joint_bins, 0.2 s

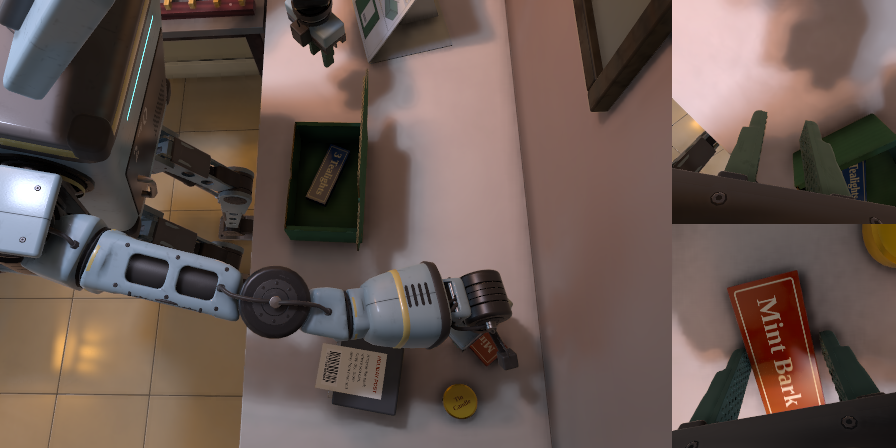R joints 93 13 -81 27 70 -73 61, 680 -281 15, 10 -12 -99, -71 -70 1, 59. L joints 107 54 -94 133 83 -86 125, 355 213 142, 0 1 -100, 73 -68 0, 30. Torso joints 455. Base. Camera 524 -400 1005, -11 29 -95, 99 10 -9

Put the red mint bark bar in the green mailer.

128 126 127 125 127 128 127 131 128 128 128 128 128 128 128 69 128 128 128 128
